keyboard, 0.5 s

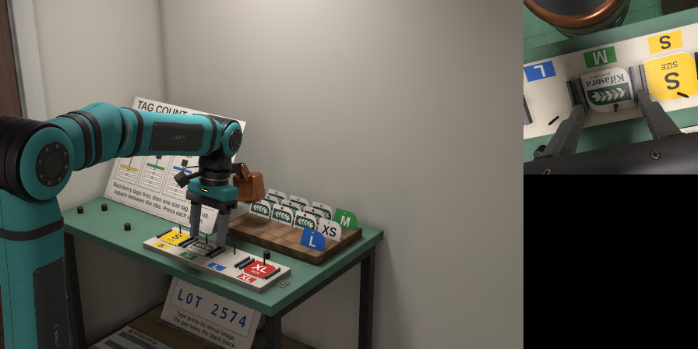R -135 748 1538, -14 98 -16, -78 -1 62, 67. Camera 786, -1 37 93, 100 2 0

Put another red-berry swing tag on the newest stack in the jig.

> d67 r23 w22 i11 l9
